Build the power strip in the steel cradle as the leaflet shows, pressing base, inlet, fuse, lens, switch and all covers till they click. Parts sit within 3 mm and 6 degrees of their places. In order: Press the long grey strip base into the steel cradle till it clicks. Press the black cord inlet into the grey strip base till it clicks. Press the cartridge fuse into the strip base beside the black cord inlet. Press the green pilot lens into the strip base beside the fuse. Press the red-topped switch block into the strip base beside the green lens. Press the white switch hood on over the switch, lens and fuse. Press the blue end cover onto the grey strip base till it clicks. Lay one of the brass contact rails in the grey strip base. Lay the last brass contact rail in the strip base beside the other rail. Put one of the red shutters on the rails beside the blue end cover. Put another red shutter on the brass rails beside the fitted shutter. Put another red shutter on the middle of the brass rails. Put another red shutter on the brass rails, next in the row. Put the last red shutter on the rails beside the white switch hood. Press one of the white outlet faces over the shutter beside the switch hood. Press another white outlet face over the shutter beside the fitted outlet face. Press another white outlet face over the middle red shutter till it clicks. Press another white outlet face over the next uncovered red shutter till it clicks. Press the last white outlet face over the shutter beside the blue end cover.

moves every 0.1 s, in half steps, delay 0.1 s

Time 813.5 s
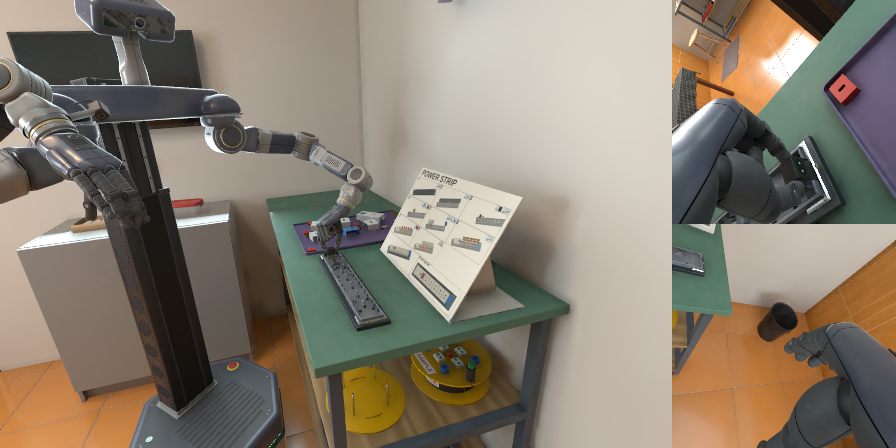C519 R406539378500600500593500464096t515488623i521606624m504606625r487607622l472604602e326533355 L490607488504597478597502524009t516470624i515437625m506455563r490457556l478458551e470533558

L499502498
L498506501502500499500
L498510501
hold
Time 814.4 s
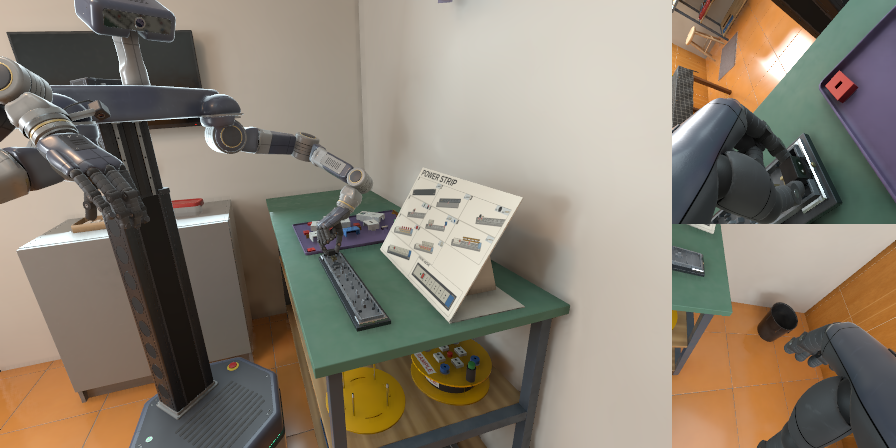C519 R406539378500600500593500464096t515488623i521606624m504606625r487607622l472604602e326533355 L491609488505597478597501525008t515469624i515437625m506455563r490457556l478458551e470535557

L499514498i508538480
L499518498500500500500t504463482e504504495
L499518498
L499518498
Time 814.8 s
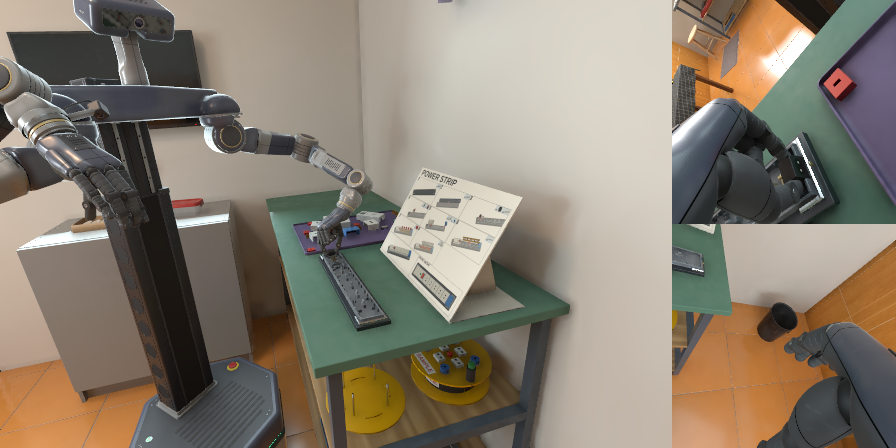C519 R406539378500600500593500464096t515488623i521606624m504606625r487607622l472604602e326533355 L491610488505597477597501525007t515468624i515437625m506455563r490457556l478458551e470535557

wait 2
L499516498
L499510498
L500502500
L498498501
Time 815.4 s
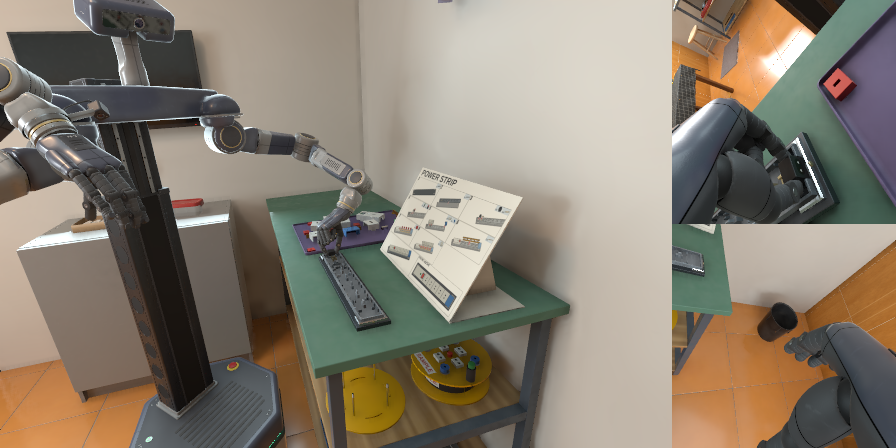C519 R406540378500600500593500464096t515488623i521606624m504606625r487607622l472604602e326533355 L491609488505597477597501525007t515468624i515437625m506455563r490457556l478458551e470535557

L498494501
L498492501
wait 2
Lt502480493i504521492
Lt500499500i500501500
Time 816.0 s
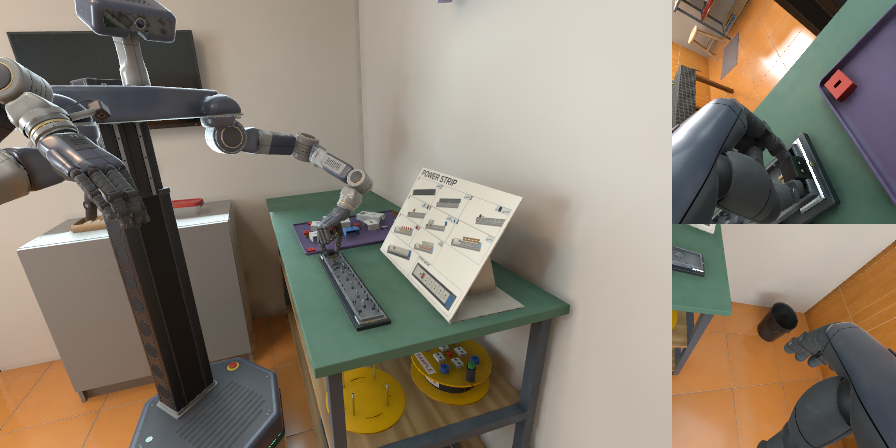C519 R406539378500600500593500464096t515488623i521606624m504606625r487607622l472604602e326533355 L491609488504597477597501525008t515469624i515437625m506455563r490457556l478458551e470534558

Lt500501500i500499500
Lt499502500i499497500
Lt500503499i500497499
Lt500507500i500495500m500500502r500501502l500501501
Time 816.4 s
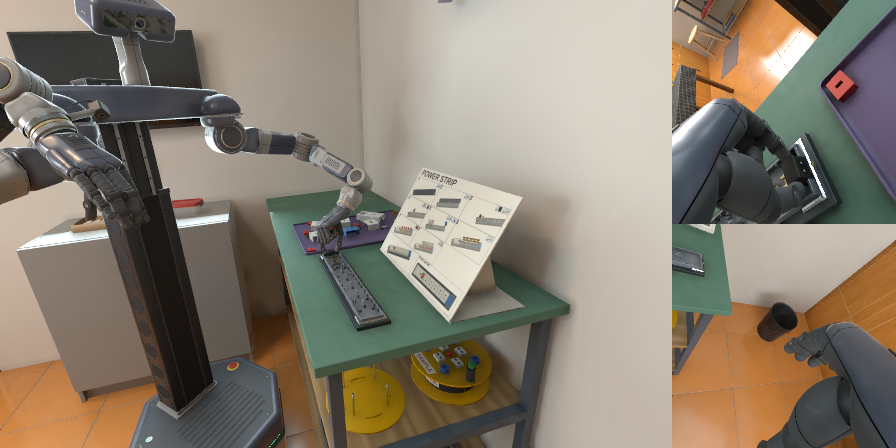C519 R406539378500600500593500464096t515488623i521606624m504606625r487607622l472604602e326533355 L491608488505597477597501525013t515472624i515433625m506455563r490457556l478458551e470534558

Lt500506500i500496500m500500506r500504503l500501503
Lt500503500i500498500r500501505l500501503
L498488501m500500506r500501503l501501505
L500468503500498500500m500501505r500499505
